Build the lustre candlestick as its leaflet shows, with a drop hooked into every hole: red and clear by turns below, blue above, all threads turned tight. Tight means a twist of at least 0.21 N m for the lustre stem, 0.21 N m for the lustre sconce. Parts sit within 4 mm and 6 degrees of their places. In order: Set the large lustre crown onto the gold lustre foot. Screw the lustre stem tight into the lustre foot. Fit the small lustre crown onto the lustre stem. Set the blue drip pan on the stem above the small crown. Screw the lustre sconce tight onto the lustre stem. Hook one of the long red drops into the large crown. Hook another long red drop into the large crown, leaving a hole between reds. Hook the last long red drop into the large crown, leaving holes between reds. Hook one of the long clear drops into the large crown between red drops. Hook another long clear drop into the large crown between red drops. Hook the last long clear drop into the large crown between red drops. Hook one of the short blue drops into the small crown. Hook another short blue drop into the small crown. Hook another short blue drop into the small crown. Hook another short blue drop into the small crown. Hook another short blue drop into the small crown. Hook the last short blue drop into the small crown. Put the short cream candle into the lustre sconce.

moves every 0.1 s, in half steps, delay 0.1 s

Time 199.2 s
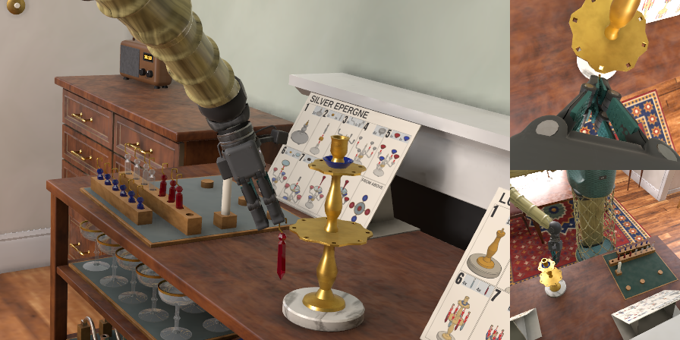C515 R516617610542591500499500400002e452507514

hold
R506502502
R514504501
R516506501
R514508501
R508510500
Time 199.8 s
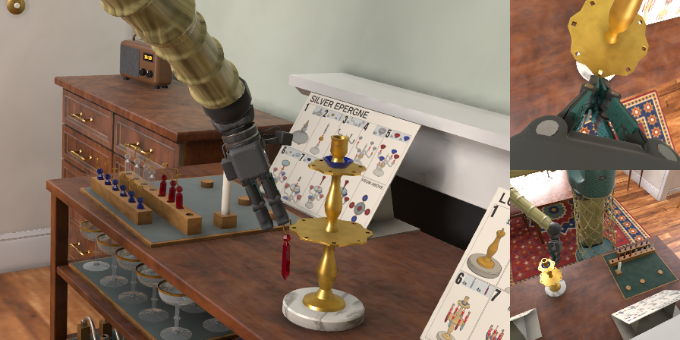C515 R519618610542591500499500400002e453506516

R502510500
R500506502500502498500
hold
hold
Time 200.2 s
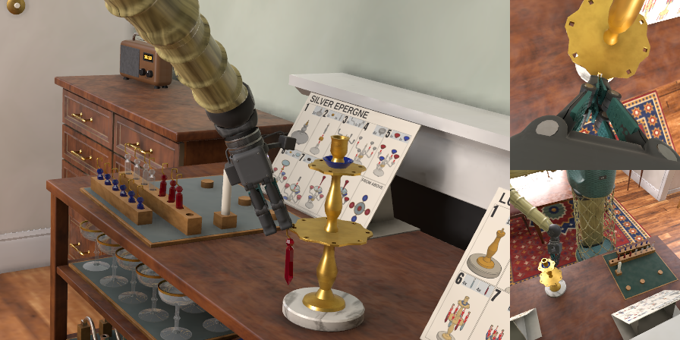C515 R520619610542591500499500400002e454507516

hold
R498502500500498500516
hold
hold
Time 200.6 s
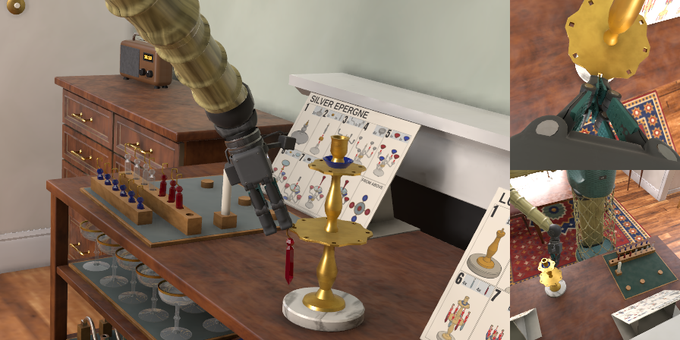C515 R520619610542591500499500400016e454507516

R500500502
hold
hold
hold
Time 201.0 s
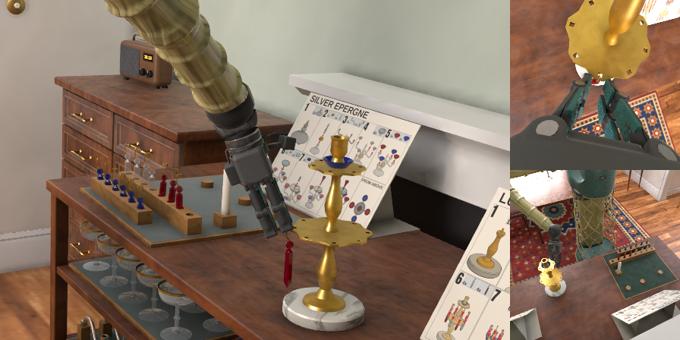C515 R520619610542591500499500400022e454507516

hold
hold
R492496500
R482490503
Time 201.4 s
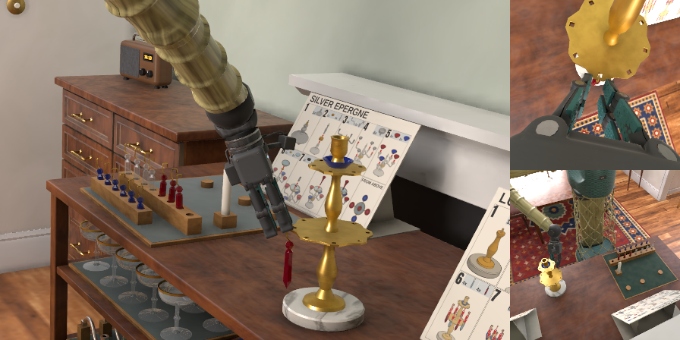C515 R520619610542591500499500400022e454507516

R466482510
R453476520498498500500e487502485
R446478539498494500500
R443482557500492500500
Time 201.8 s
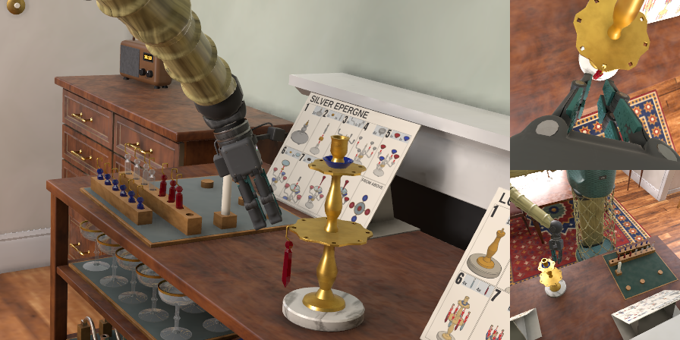C515 R512615613543590500501500400022e452507514

R447488575500490500500
R452494586500488500500
R454500594500486502500
R456502596500484502500
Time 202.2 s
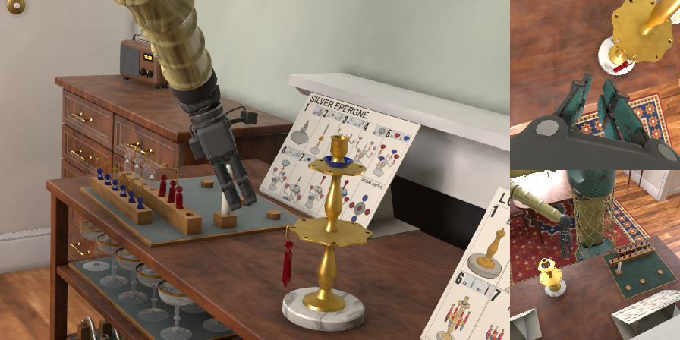C515 R501612630543590504509500400022e462502527

R456502596500484500500
R458502594500486500500
R458502594500486500500
R456500596502484502500e536490584
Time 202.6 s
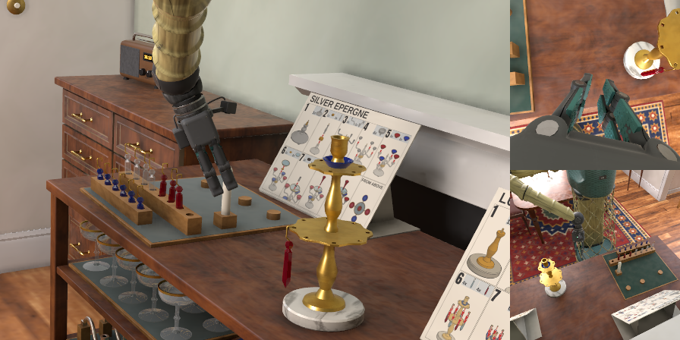C515 R492612651542590508520499402022e473497547

R456502594502484502500e532492585
R458502594500486500500e532492589
R458502594500486500500e526492595
R458502594500484500500
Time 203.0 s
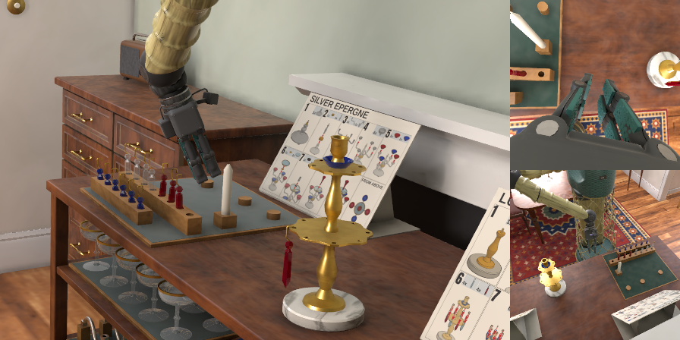C515 R483612672540591512531499405022e480497568

R456500594502484500500
R456500594502486500500
R458506592500486500500
R460512590500484502500
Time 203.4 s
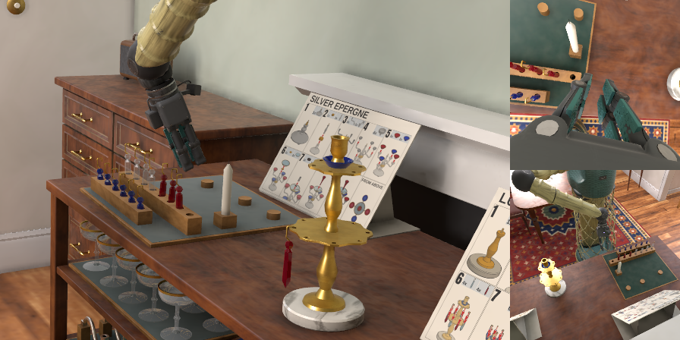C515 R474612692539591517541499409022e484496590

R464522582502486502500
R469530568502490500500
R478540547502492500500
R485540531500494500500
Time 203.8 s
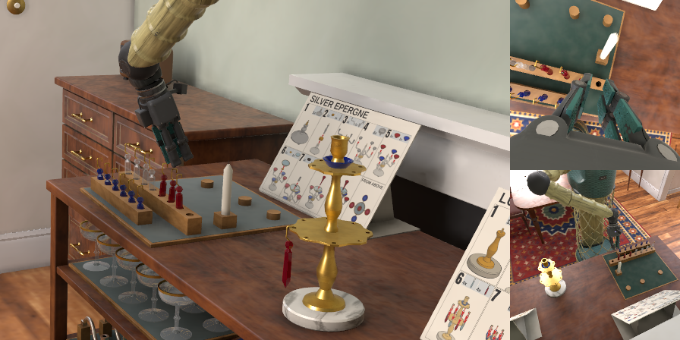C515 R466617709537591520549499413022e485501607

R493534516
R496522506
R498512500502500500500
hold
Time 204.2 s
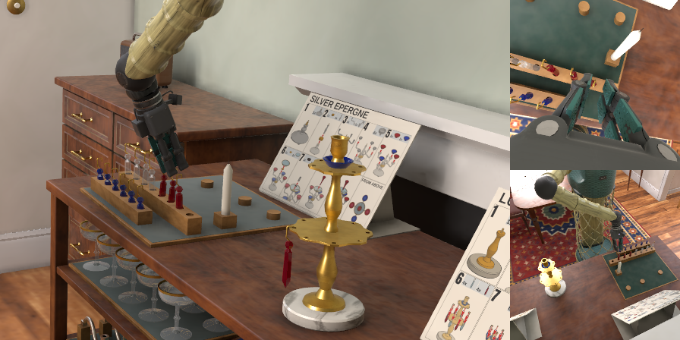C515 R465624712536591521551499414022e486504611

hold
hold
hold
hold
R502502498
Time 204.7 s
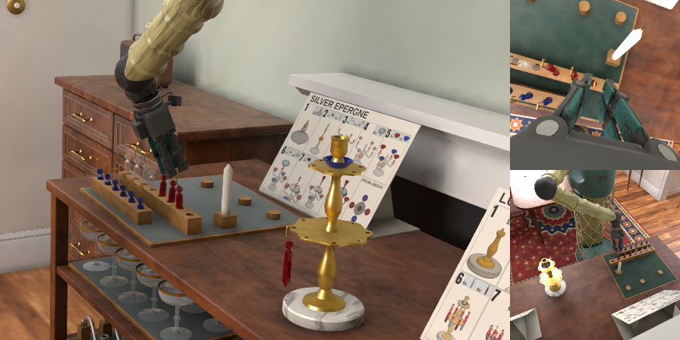C515 R465624712536591521551500414022e486504610

hold
hold
hold
R494514498
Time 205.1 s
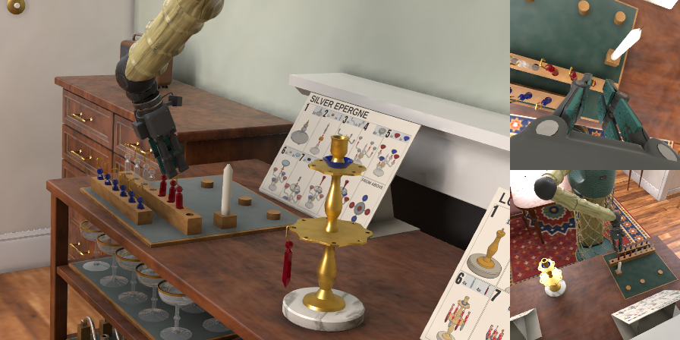C515 R465624712536591521551500414022e486504610

R490528498
R490530498
R494524498
R498516500
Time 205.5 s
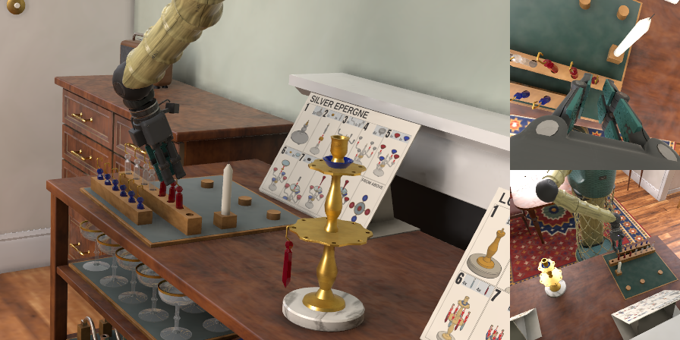C515 R464629712536591521551500414022e486508612

hold
R498502500
R498502500500500500478
hold
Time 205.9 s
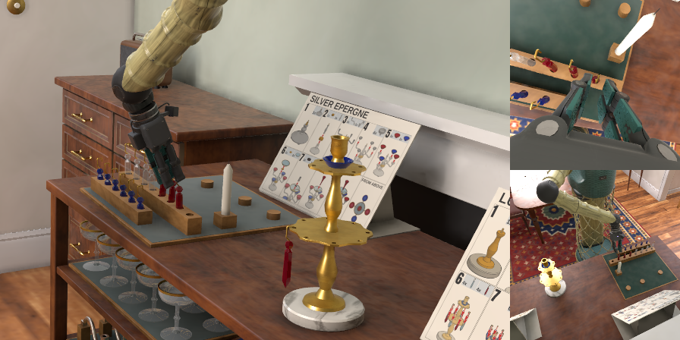C515 R464630712536591521551500414022e486509612

hold
hold
hold
hold
R500492500
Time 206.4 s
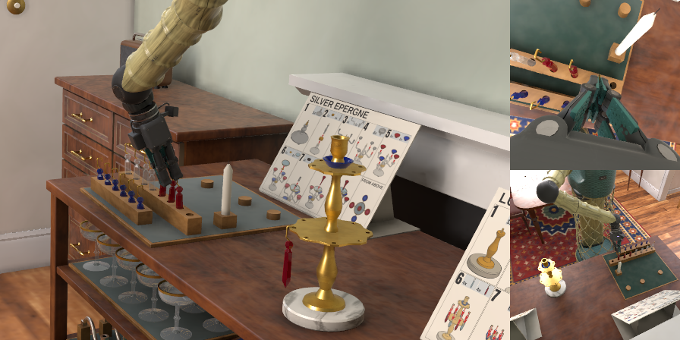C515 R464630712536591521551500414002e486509612

R500478500
R502458496
R504442490498498502500
R509434478498496502500
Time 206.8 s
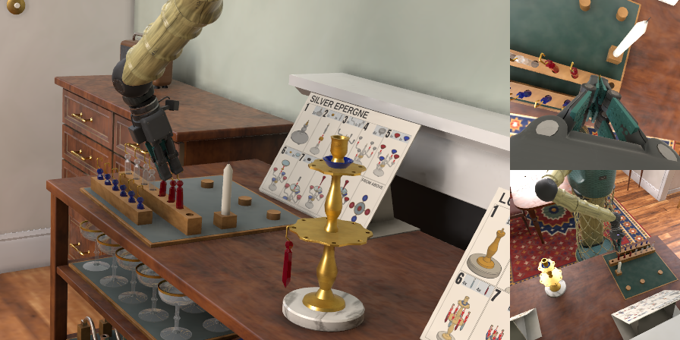C515 R464623711536591521551500414002e485502608

R514438463498492504500
R525454441496488506500e492452410
R532472422494486508500e489462394
R540488410492484508500e483468389
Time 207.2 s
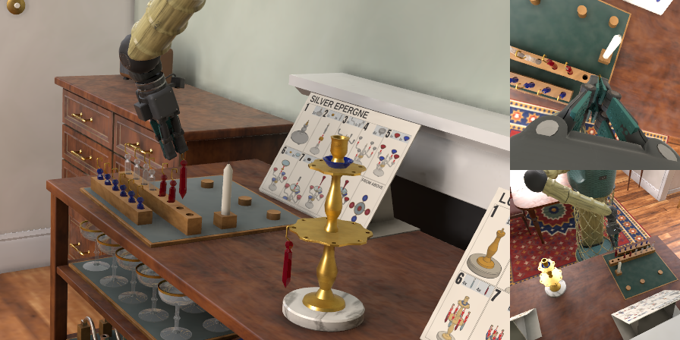C515 R468610701532592522557500418002e484492590

R542498404492482508500
R541502402492482510500
R541502402490482508500
R541502402490482508500
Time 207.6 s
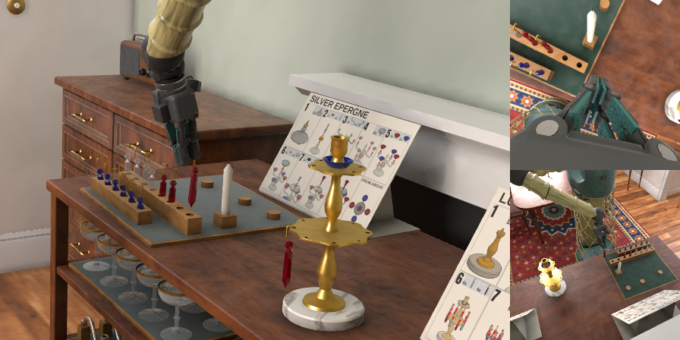C515 R477610679522595521568500426002e478488566

R543502402490482508500
R543502402490482506500e463496404
R543502402492482504500
R543504402492480504500
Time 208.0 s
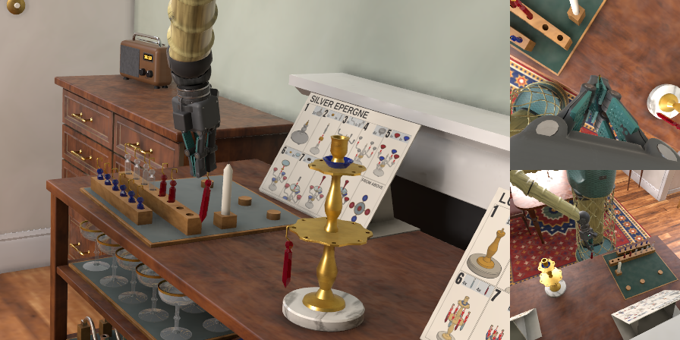C515 R486610657514597517577500437002e470488545

R543504402492480504500
R542504404494482502500
R542504404496482500500
R541504402498482500500e444534411
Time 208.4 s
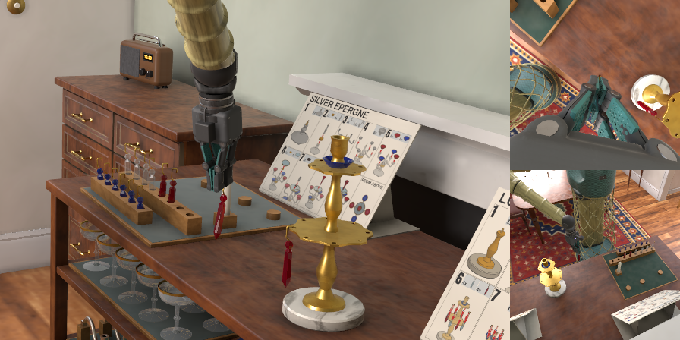C515 R496610636509598516586500449002e460492527

R543504400498482500500e442542415
R543504402498480500500e442542423
R543506402498480500500e443544431
R544504404498482498500
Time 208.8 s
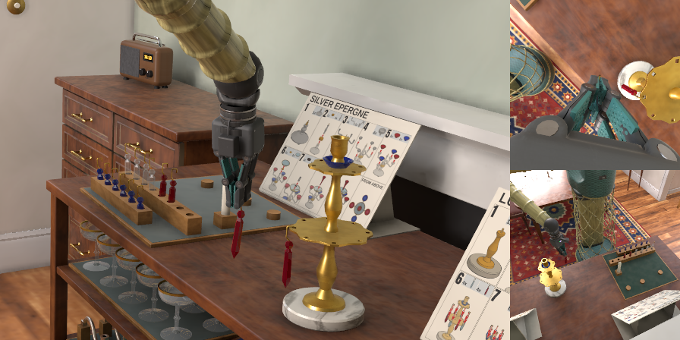C515 R505611614506598517592501462002e447502509

R544504404498482498500
R548504406498482500500
R554504407498482500500
R562504415500480498500
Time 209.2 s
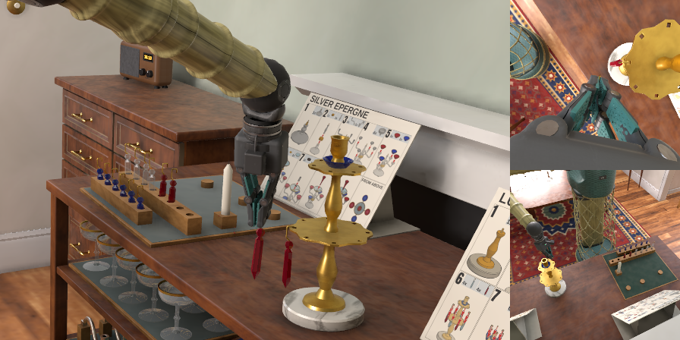C515 R515611593504598518597501475002e437511499

R569506425502480498500
R577508438508482498500
R582508456514482497500
R577510480522484497500
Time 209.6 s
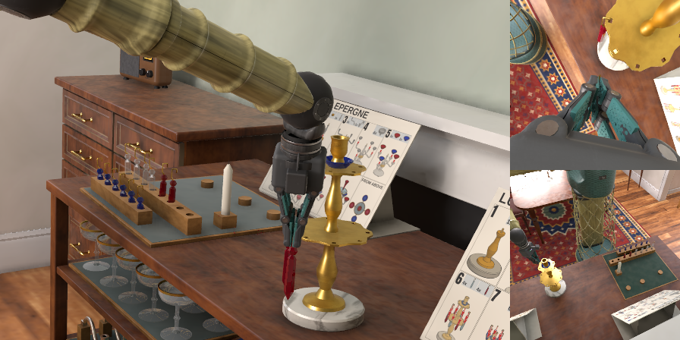C515 R531613577502597523599501490002e439510502

R568514503526488497500
R549514524522492497500
R530512537516496497500
R512508535508498498500
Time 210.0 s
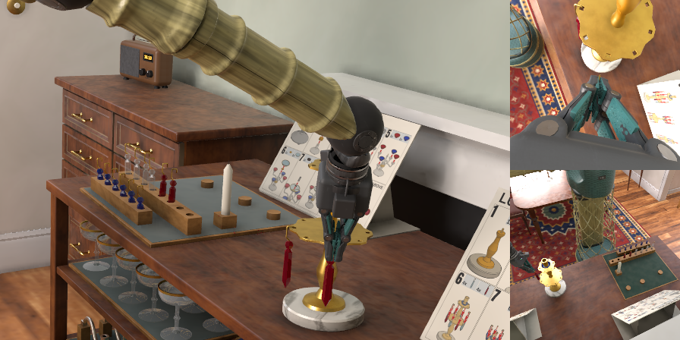C515 R544616577500592539600501498002e448509509

R499502528
R493496520502500498500
hold
hold
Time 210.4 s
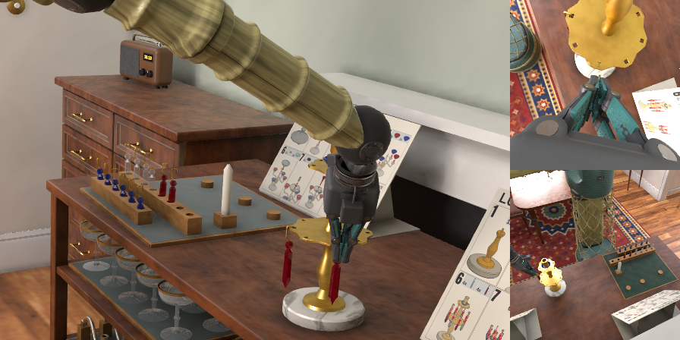C515 R546617581501590543600500499002e449508510

hold
hold
R496500504
hold
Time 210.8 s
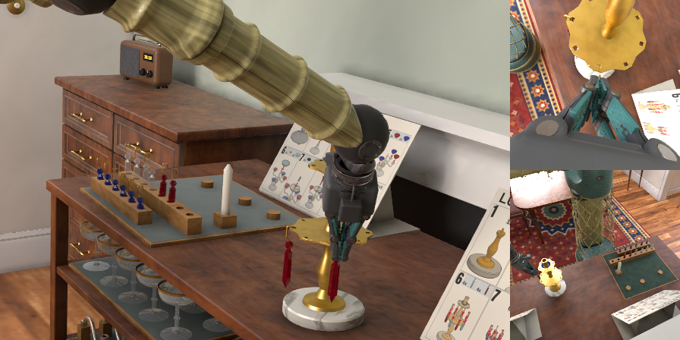C515 R546617581501590543600500499002e449508510

hold
hold
hold
R496500500
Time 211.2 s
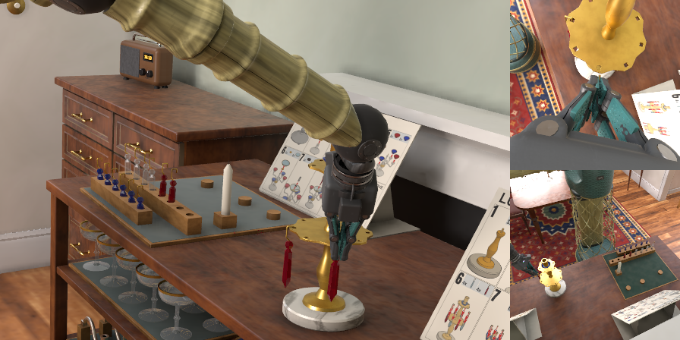C515 R545617582501591542600500499002e449508510

R496500500
R496500500
hold
hold
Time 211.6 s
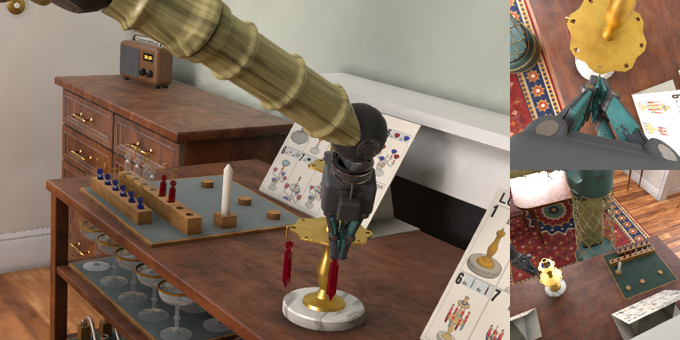C515 R545617582501591542600500499002e449508510

hold
hold
hold
hold
